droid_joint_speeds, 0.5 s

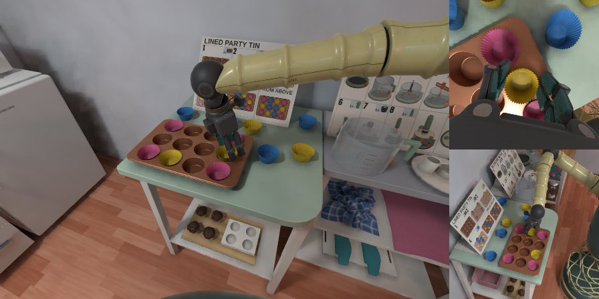R joints 118 18 75 112 104 88 -36, 608 71 857, 15 -21 -97, -82 -57 0, 62. Torso joints 409. Head 9 41. Camera 134 13 1266, 74 12 -66, 16 -99 0

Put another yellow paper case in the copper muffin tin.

[-0.01, 0.00, -0.01, 0.01, -0.01, -0.01, 0.01, 0.35, 0.000, 0.00, 0.00]
